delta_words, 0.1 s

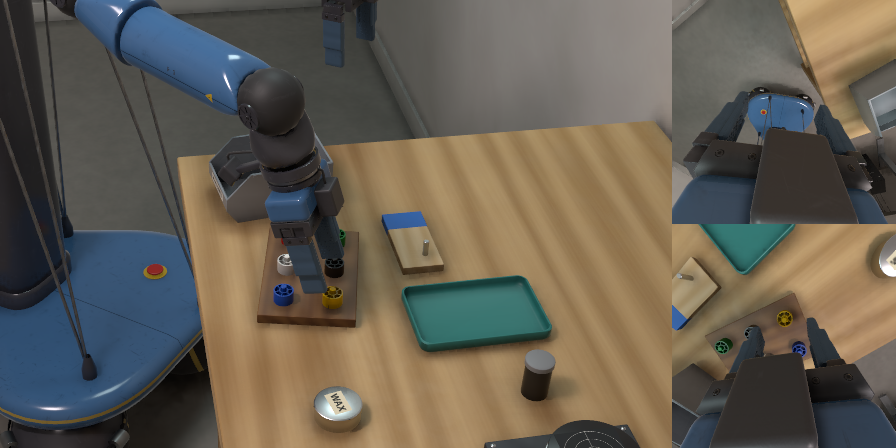R 13 835 1061, 28 96 -9, -29 0 -96, 61. L 49 770 1516, 4 100 -4, -45 -2 -89, 94. Camera 902, 2 59 81, 100 -4 0

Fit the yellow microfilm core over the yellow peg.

R left 13 up 41 away 11 tipaway 0 open 33 L right 0
